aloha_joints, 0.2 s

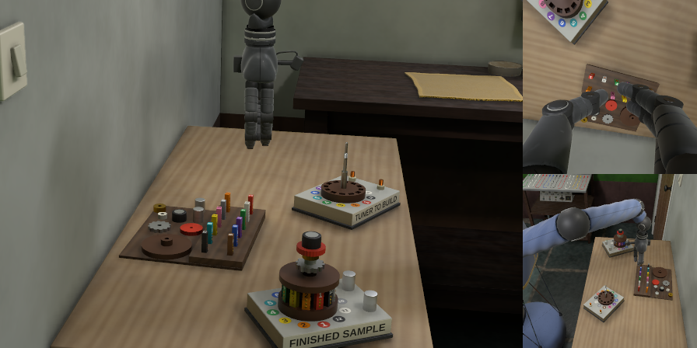R joints 124 16 -124 89 -67 34 66, 835 -55 217, -1 0 -100, -6 100 0, 21, tips 0 -14 177, 15 20 178, -15 39 178. Torso joints 565. Base. Camera 789 1602 718, 2 -94 -33, -100 -3 4
[2.172, 0.277, -2.171, 1.556, -1.171, 0.585, 1.155, 0.14, 0.000, -0.014, 0.177, 0.015, 0.020, 0.178, -0.015, 0.039, 0.178, 0.565, 0.000, 0.000, 0.000]

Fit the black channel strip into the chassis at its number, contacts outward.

[2.112, 0.184, -2.170, 1.444, -1.153, 0.583, 1.097, 0.14, 0.000, -0.014, 0.177, 0.015, 0.020, 0.178, -0.015, 0.039, 0.178, 0.565, 0.000, 0.000, 0.000]
